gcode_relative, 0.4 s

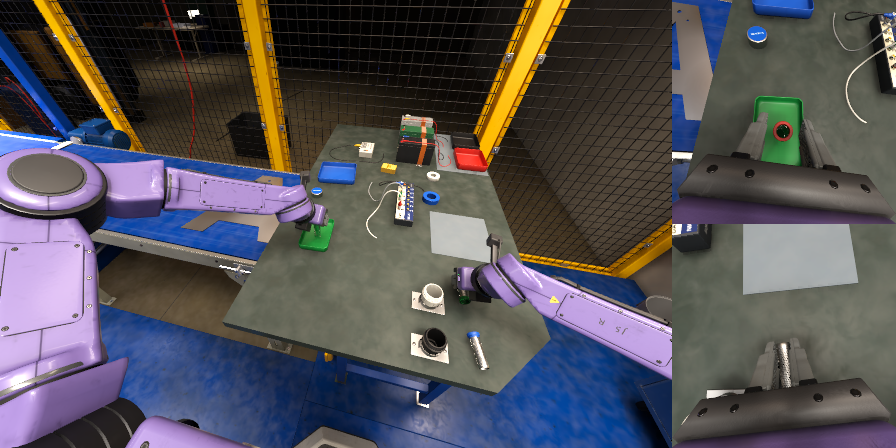R 551 -215 874, 53 6 -84, 11 -99 0, 19. L 635 200 927, 62 -5 -78, -8 -100 0, 45. Camera 130 19 1426, 70 17 -70, 24 -97 0

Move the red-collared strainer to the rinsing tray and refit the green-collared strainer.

T1 G91 G1 X2.2 Y6.8 Z63.7 A1.6 B4.6 C-1.2 S0.0
T2 G91 G1 X-0.9 Y0.7 Z9.6 A0.0 B0.0 C0.0 S48.0
